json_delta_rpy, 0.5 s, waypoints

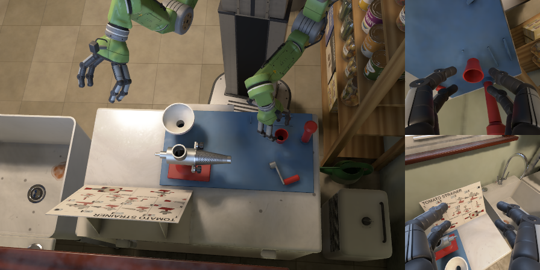R 497 -310 497, 79 -21 -58, -26 -97 0, 84, tips 18 -50 147, 18 50 147, -18 50 147, -18 -50 146. L 352 178 96, 14 31 -94, -91 41 0, 55, tips 18 35 146, 18 -35 147, -18 -35 147, -18 35 146. Base. Camera 868 171 1424, -31 -18 -94, -25 96 -10

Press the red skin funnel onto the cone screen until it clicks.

{"right": {"position": {"x": 0.2, "y": -0.6, "z": -0.2}, "thumb": {"thumb_x": 0.0, "thumb_y": -0.5, "thumb_z": 0.4}, "index": {"index_x": 0.0, "index_y": 0.2, "index_z": -0.4}, "middle": {"middle_x": 0.0, "middle_y": 0.4, "middle_z": 0.2}, "ring": {"ring_x": 0.0, "ring_y": 0.1, "ring_z": -0.4}}, "left": {"position": {"x": 0.3, "y": 4.2, "z": -2.3}, "rotation": {"roll": 0.1, "pitch": -0.1, "yaw": 0.2}, "grip": 0.44, "thumb": {"thumb_x": 0.0, "thumb_y": 0.3, "thumb_z": 0.7}, "index": {"index_x": 0.0, "index_y": -0.3, "index_z": -0.1}, "middle": {"middle_x": 0.0, "middle_y": -0.3, "middle_z": 0.0}, "ring": {"ring_x": 0.0, "ring_y": 0.1, "ring_z": -0.1}}, "base": {"forward": 0.0, "left": 0.2, "turn_left": 0.0}}
